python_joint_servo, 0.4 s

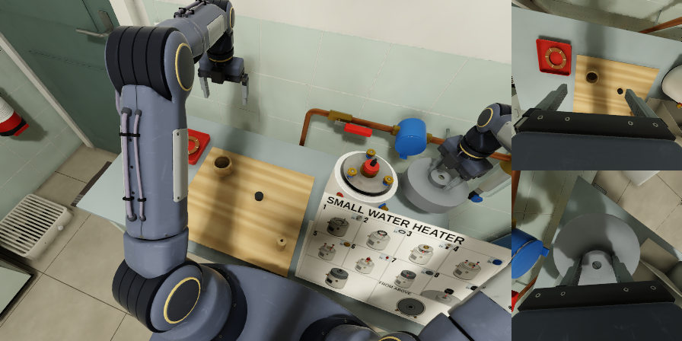R joints 19 49 13 64 -32 68 56, 592 -345 197, 0 0 -100, -81 -59 0, 55. L joints -8 41 -26 61 -3 77 -7, 582 315 312, 0 0 -100, 7 -100 0, 110. Torso joints 589. Base. Head 20 56. Camera 42 24 811, 53 19 -83, 34 -94 0
right.servo_j([0.333, 0.856, 0.235, 1.109, -0.566, 1.186, 0.980])
right.gripper.move(0.055)
left.servo_j([-0.142, 0.723, -0.452, 1.064, -0.053, 1.338, -0.114])
left.gripper.move(0.110)
torso.move(0.589)
base.move(0.000, 0.000, 0.000)
head.move(0.345, 0.971)

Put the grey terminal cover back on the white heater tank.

right.servo_j([0.238, 0.732, 0.264, 1.068, -0.533, 1.377, 1.015])
right.gripper.move(0.042)
left.servo_j([-0.142, 0.723, -0.452, 1.066, -0.053, 1.335, -0.114])
torso.move(0.590)
head.move(0.343, 0.970)
